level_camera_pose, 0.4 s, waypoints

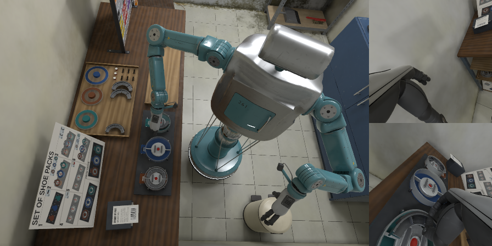R -46 1134 484, 3 99 11, -28 11 -95, 0, tips 17 37 106, 19 54 108, 6 44 63. L 429 906 66, 0 100 0, 52 0 86, 96, tips 15 12 123, 21 -106 124, 4 -106 125. Base. Camera 1176, 8 90 42, 100 -9 0
R489784371503599511472511405000t500500500i500500500m500500500 L607727266500600500552500586096t500500500i500500500m500500500 B500500500

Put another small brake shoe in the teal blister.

R488784369502600494471495405000t502512494i503488492
